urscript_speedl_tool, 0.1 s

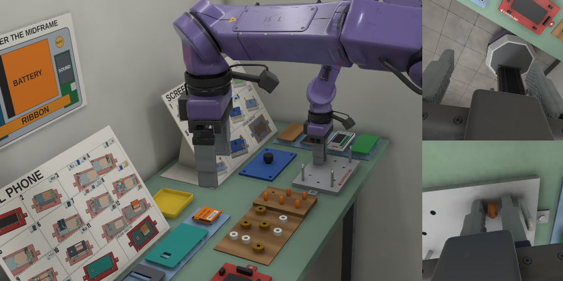R 263 774 1459, 0 100 0, 46 0 89, 24. L -24 409 778, 0 100 0, 21 0 98, 94. Base. Camera 803, -3 43 90, 100 7 0

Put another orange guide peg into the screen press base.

speedl(in_tool([-0.006, -0.002, -0.055, 0.00, 0.00, 0.00]), a=5) # right
rq_move(191) # right
speedl(in_tool([0.000, 0.000, 0.000, 0.00, 0.00, 0.00]), a=5) # left
rq_move(0) # left
set_base([0.000, 0.000, 0.00])
